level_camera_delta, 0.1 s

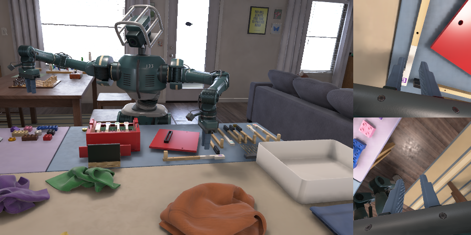R -776 331 1435, 0 100 0, -89 0 47, 28. L 142 445 1048, 0 100 0, -22 0 98, 27. Base. Camera 507, 1 30 95, 100 -4 0

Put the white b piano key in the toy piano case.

R500500500 L499502499500500500500 B500500500
